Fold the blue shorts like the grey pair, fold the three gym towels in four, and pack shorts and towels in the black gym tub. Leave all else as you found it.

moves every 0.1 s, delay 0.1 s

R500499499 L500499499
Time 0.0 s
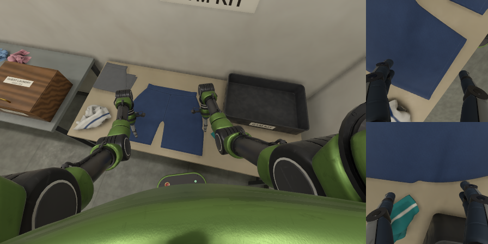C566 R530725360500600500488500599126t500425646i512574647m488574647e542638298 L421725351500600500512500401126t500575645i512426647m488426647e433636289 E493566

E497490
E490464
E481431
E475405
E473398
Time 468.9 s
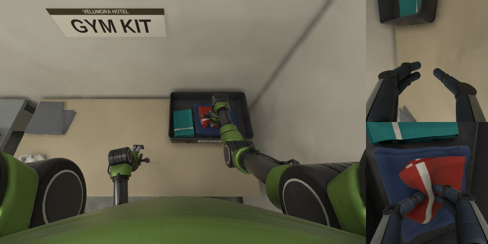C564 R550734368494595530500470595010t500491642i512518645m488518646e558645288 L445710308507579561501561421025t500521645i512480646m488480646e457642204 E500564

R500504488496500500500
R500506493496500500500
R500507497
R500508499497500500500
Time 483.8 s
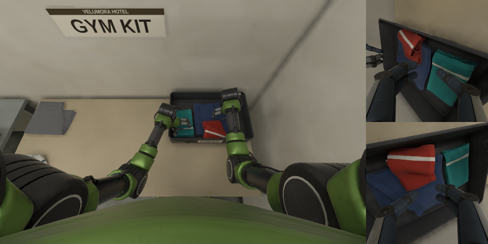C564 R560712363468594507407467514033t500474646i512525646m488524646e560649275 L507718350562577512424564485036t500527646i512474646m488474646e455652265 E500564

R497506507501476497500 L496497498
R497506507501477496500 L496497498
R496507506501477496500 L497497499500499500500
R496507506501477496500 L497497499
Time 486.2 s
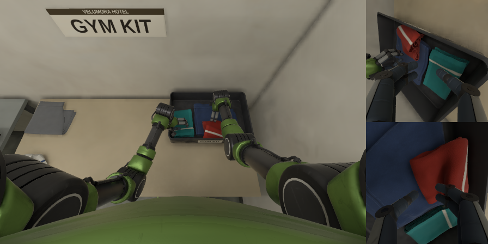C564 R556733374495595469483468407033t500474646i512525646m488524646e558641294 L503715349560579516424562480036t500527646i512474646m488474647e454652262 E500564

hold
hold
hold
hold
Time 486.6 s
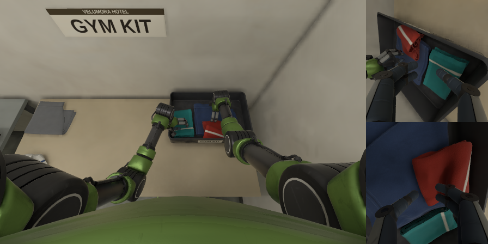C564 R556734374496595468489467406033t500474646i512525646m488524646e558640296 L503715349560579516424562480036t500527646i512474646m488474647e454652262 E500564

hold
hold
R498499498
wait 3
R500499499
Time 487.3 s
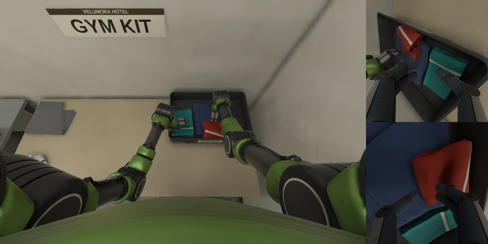C564 R555734374496595468489467406033t500474646i512525646m488524646e558640296 L503715349560579516424562480036t500527646i512474646m488474646e454652262 E500564

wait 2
R500504499
R500510499
R501515499
R501516500
R501516500
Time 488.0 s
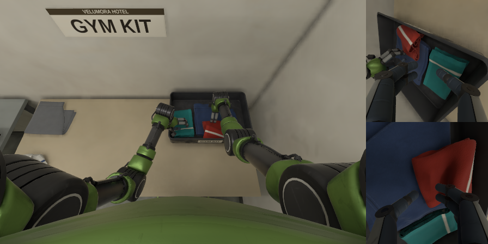C564 R555737374496594467489467406033t500474646i512525646m488524646e558639298 L503715349560579516424562480036t500527646i512474646m488474647e454652262 E500564

R501515499
R501510498
hold
hold
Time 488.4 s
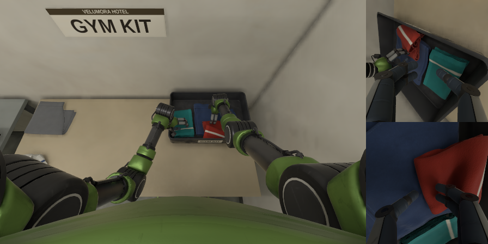C564 R556743374496594467489467406033t500474646i512525646m488524646e558634304 L503715349560579516424562480036t500527646i512474646m488474647e454652262 E500564

hold
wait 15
Rt500503500i500499500m500499500
Rt500506500i500495500m500495500
hold
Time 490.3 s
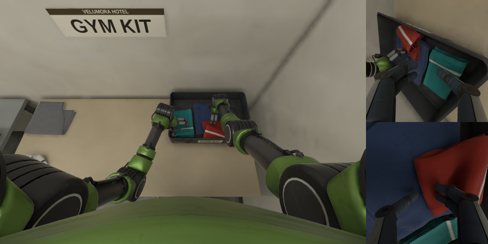C564 R556743374496595468489467406032t500475646i512525646m488524646e558634305 L503715349560579516424562480036t500527646i512474646m488474647e454652262 E500564

Rt500506499i500495500m500495500
Rt500506500i500495500m500495500
Rt500506500i500495500m500495500
Rt500505500i500495500m500495500
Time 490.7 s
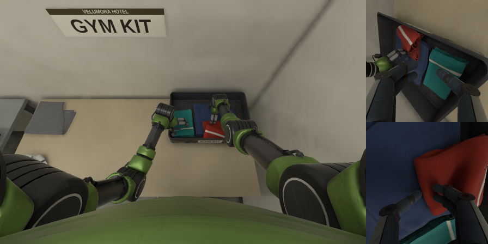C564 R556743374496595468489467406021t500481645i512520646m488519646e558634305 L503715349560579516424562480036t500527646i512474646m488474647e454652262 E500564

Rt500505500i500495500m500495500
Rt500505500i500495500m500495500
Rt500505500i500495500m500495500
Rt500505500i500495500m500495500
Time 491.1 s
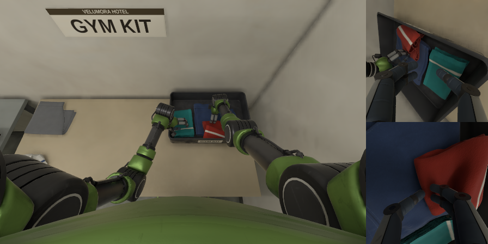C564 R556743374496595468489467406008t500488646i512514647m488513647e558634305 L503715349560579516424562480036t500527646i512474646m488474647e454652262 E500564

Rt500505500i500495500m500495500
Rt500505500i500495500m500495500
Rt500506500i500495500m500494500
Ri500494500m500494500
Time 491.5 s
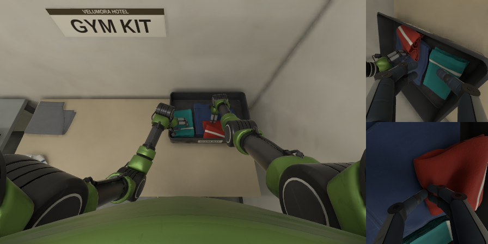C564 R556743374496595468489467406000t500493646i512509647m488508647e558634305 L503715349560579516424562480036t500527646i512474646m488474647e454652262 E500564

Rt500505499i500493499m500494499
Rt500503499i500492499m500494499
Rt500513494i500490495m500491496
Rt500524486i500481490m500482491
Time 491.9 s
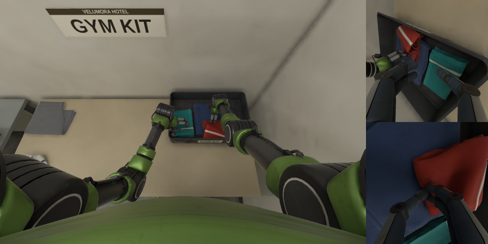C564 R556743374496595468489467406000t500494647i512507649m488504648e558634305 L503715349560579516424562480036t500527646i512474646m488474647e454652262 E500564

Rt500533477i500473484m500475485
Rt500531477i500474484m500475484
Rt500528480i500476486m500476485
Rt500523483i500480488m500481488
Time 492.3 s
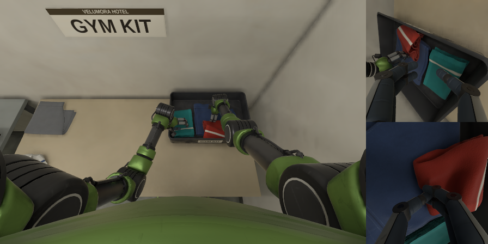C564 R556743374496595468489467406000t500507640i512497643m488495643e558634305 L503715349560579516424562480036t500527646i512474646m488474647e454652262 E500564

Rt500517487i500485491m500485491
hold
hold
Rm500486491
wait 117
R500496499501502499500t500514490i500488493m500488493
R500493498502505499500t500496499i500504500m500505500
R500488497503508499500t500476505i500522504m500526504
R500485496504510499500t500464506i500537504m500532504
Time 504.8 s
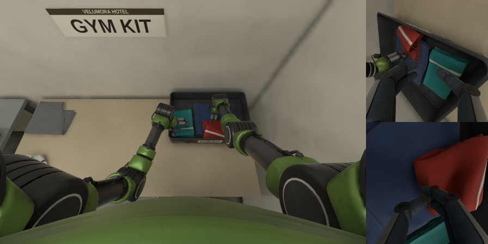C564 R556742374496595469487468406000t500508639i512496642m488494642e558636303 L503715349560579516424562480036t500527646i512474646m488474647e454652262 E500564

R501483496505513499500t500460507
R501483495506515499500
R501486495506518498500m500520503
R500490496505520497500
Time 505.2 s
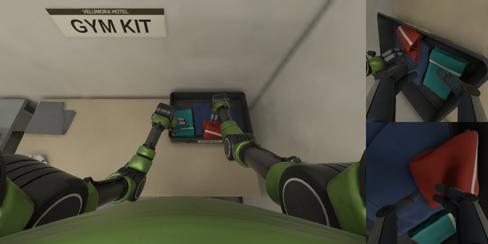C564 R556737373493596475473474407034t500473645i512527646m488522646e558642292 L503715349560579516424562480036t500527646i512474646m488474647e454652262 E500564

R500493496504521497500
R500494496504521497500t500499500
R501495494503521496500m500502500
R501495495504521496500
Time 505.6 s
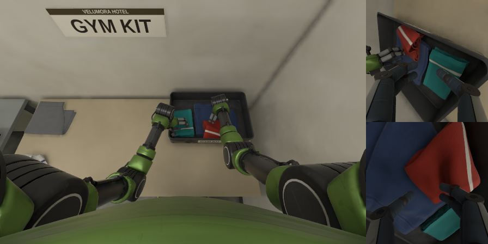C564 R556734372491598482451480415049t500466645i512532646m488532647e557645287 L503715349560579516424562480036t500527646i512474646m488474647e454652262 E500564

R500496494503521497500
R500497494504521497500
R500497495504521497500
R500497494504521496500
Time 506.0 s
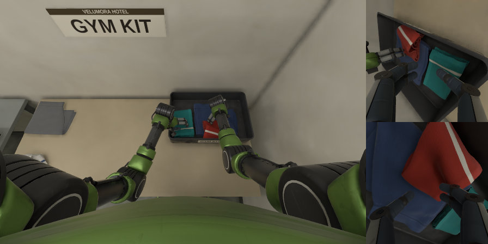C564 R556733371491599488433485428049t500466645i512532646m488533647e556646283 L503715349560579516424562480036t500527646i512474646m488474647e454652262 E500564

R500498494503521496500
R500498494503521497500
R500499495503521497500
R500500495502521497500
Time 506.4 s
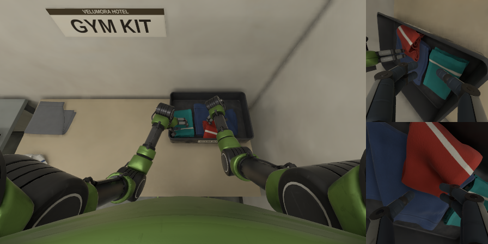C564 R557733370493600494416491446049t500466645i512533646m488533647e555647282 L503715349560579516424562480036t500527646i512474646m488474647e454652262 E500564

R499502495501522496500
R500504495501522496500
R500506495501521497500
R500507496501519497500
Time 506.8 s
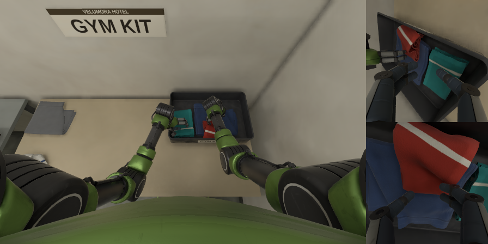C564 R557733368496600499404496473049t500466645i512533646m488533647e554646284 L503715349560579516424562480036t500527646i512474646m488474647e454652262 E500564

R499507496500516498500
R499506496500514498500
R499504497500511498500
R500503497500508498500
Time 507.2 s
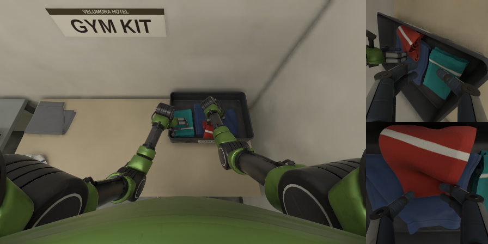C564 R557736367499600500400499491049t500466645i512533646m488533647e553644288 L503715349560579516424562480036t500527646i512474646m488474647e454652262 E500564

R500501498500505499500
hold
hold
hold
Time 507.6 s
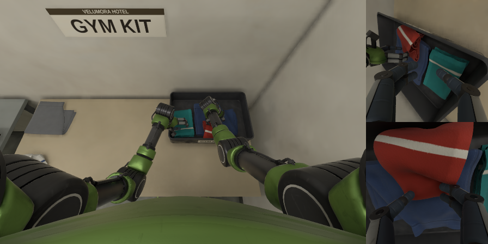C564 R557737367501600500400501500049t500466645i512533646m488533647e552643290 L503715349560579516424562480036t500527646i512474646m488474647e454652262 E500564

R501502500
R501505502
R501508502500499501500
R501509502
R501510501
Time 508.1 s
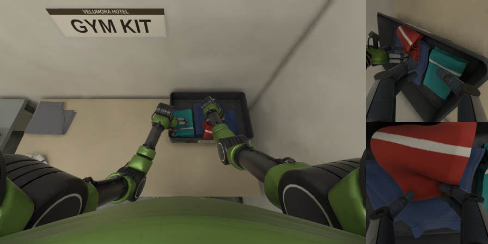C564 R557739367500600500400500501049t500466645i512533646m488533647e552642292 L503715349560579516424562480036t500527646i512474646m488474646e454652262 E500564

R500510500
R500510499
R500508499
hold
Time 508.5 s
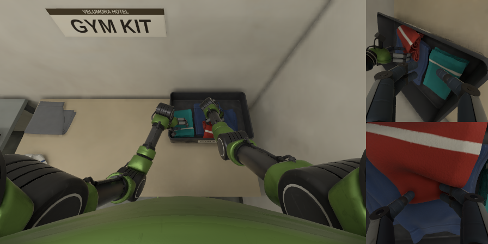C564 R557742368499600500400499500049t500466645i512533646m488533647e551640296 L503715349560579516424562480036t500527646i512474646m488474647e454652262 E500564

hold
hold
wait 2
R500500499
Rt500499501i500501501
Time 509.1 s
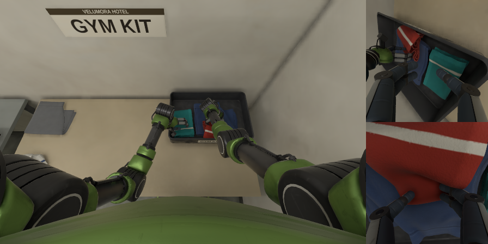C564 R557744368500600500400500500049t500466645i512533646m488533647e551639297 L503715349560579516424562480036t500527646i512474646m488474647e454652262 E500564

R500501499
hold
hold
hold
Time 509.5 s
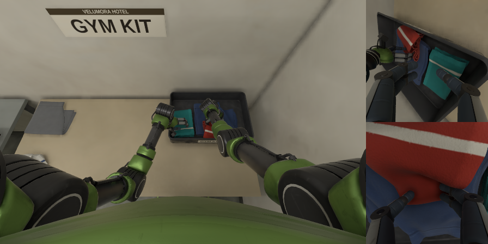C564 R557744368500600500400500500050t500466645i512533647m488533647e551639298 L503715349560579516424562480036t500527646i512474646m488474646e454652262 E500564

Rt500499500i500501500
hold
hold
Rt500500499
R500500498
hold
R500501499t500499500
Ri500501499
R500500499
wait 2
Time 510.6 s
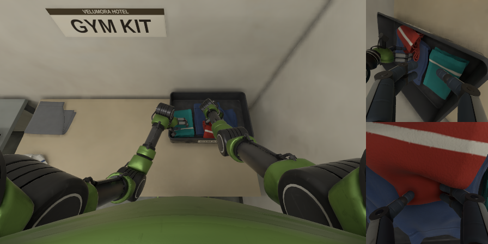C564 R557745368499600500400499500050t500466645i512533646m488533647e551638298 L503715349560579516424562480036t500527646i512474646m488474646e454652262 E500564

hold
Ri500501501
hold
Ri500500501
hold
hold
R500500499t500499501
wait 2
R500500499
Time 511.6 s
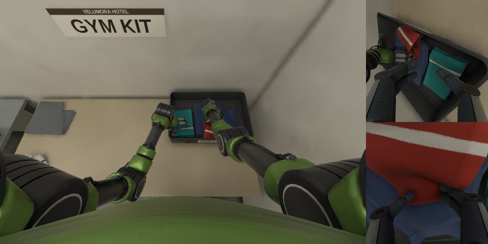C564 R557745368499600500400499500050t500466646i512533647m488533647e551638298 L503715349560579516424562480036t500527646i512474646m488474647e454652262 E500564

hold
hold
R500500499
hold
Rt500500499
R500500499i500501500m500500499
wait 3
Rt500503501i500497501m500497501
R500500499t500504501i500495501m500496501
Ri500495500
Rt500505500i500494500m500495500
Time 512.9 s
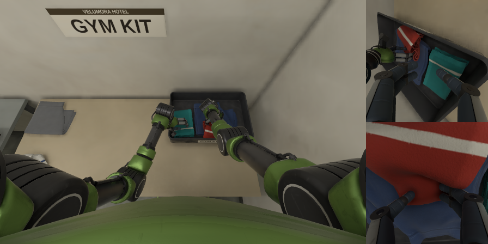C564 R557745368500600500400500500047t500467646i512532647m488531646e551638299 L503715349560579516424562480036t500527646i512474646m488474647e454652262 E500564

Rt500506500i500494500m500495500
Ri500494500m500495500
Rt500506500i500494500m500495500
R500501499t500506499i500493499m500495500
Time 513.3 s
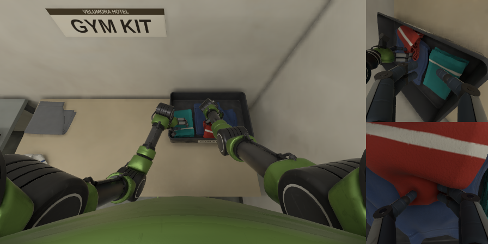C564 R557745368500600500400500500039t500471646i512528647m488527647e551638299 L503715349560579516424562480036t500527646i512474646m488474646e454652262 E500564

Rt500506499i500493499m500495500
R500500499t500506500m500495500
Rt500505500i500494500m500494500
Rt500505500i500494500m500494500
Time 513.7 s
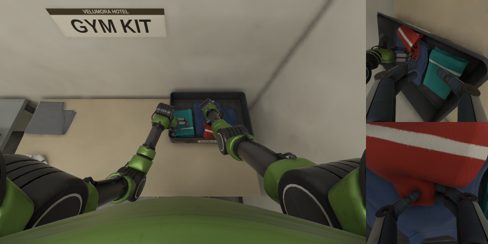C564 R557745368500600500400500500030t500476646i512524647m488522647e551637300 L503715349560579516424562480036t500527646i512474646m488474647e454652262 E500564

R500501498t500506500i500494500m500494500
Rt500506499i500493499m500494499
Rt500507499i500492499m500494499
Rt500502499m500494499
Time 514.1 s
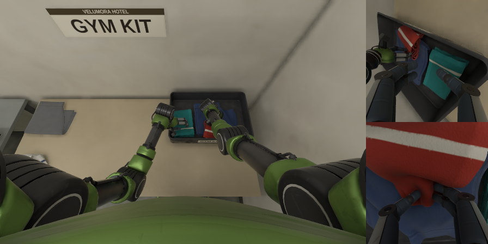C564 R557745368500600500400500500024t500479646i512521648m488518647e551638300 L503715349560579516424562480036t500527646i512474646m488474647e454652262 E500564

Ri500493499m500494499
Ri500496499m500494500
Ri500498499m500494500
Rm500494499
Rt500501500m500492499
Rm500492499
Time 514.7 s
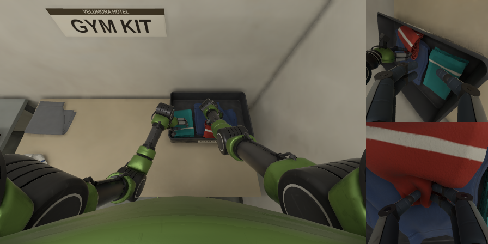C564 R557745368499600500400499500019t500479646i512518647m488512648e551638300 L503715349560579516424562480036t500527646i512474646m488474646e454652262 E500564

Rt500502499m500497498
Rt500514494i500489496m500488494
Rt500526488i500480492m500479489
Rt500532483i500474489m500474486
R501500499i500479490
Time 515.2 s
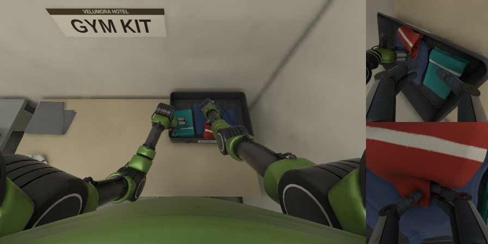C564 R557745368500600500400500500009t500484644i512513645m488508646e551638299 L503715349560579516424562480036t500527646i512474646m488474647e454652262 E500564

hold
R501500499t500526486
hold
R500501499
hold
